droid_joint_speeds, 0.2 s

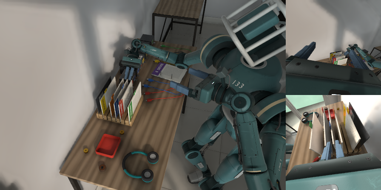R joints 13 44 23 80 -92 95 -70, 466 -441 160, 45 68 -58, 83 -55 0, 15. L joints 75 50 -27 138 -104 58 26, 366 67 557, 57 -82 -7, -82 -55 -17, 110. Torso joints 412. Base. Camera 664 637 1112, -18 -68 -71, -96 28 -2

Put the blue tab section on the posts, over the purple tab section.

[0.06, -0.16, -0.11, 0.01, -0.15, -0.10, 0.00, 0.87, 0.01, 0.00, 0.00, 0.00, 0.00, 0.00, 0.00, 0.00, -0.001, 0.000, 0.000, 0.00]
